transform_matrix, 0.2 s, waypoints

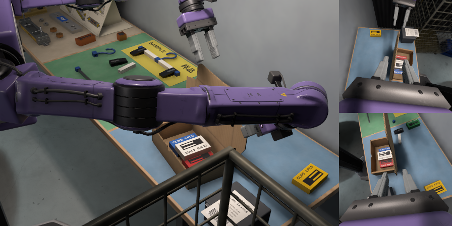R 623 -343 1013, -7 64 -76, 99 10 0, 40. L 599 -112 1104, 7 -67 -74, -99 -11 1, 40. Base. Camera 149 -969 1632, 29 74 -60, 93 -36 1
right matrix: -0.079 0.995 -0.066 0.623 0.761 0.103 0.641 -0.343 0.644 0.000 -0.765 1.013; gripper: 0.040
left matrix: 0.083 -0.994 0.068 0.599 -0.739 -0.107 -0.665 -0.112 0.669 0.005 -0.744 1.104; gripper: 0.040
base: 0.000 0.000 0.000

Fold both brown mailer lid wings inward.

right matrix: -0.079 0.995 -0.066 0.622 0.760 0.102 0.641 -0.326 0.645 0.000 -0.764 0.992
left matrix: 0.083 -0.994 0.068 0.601 -0.739 -0.107 -0.665 -0.128 0.668 0.005 -0.744 1.086
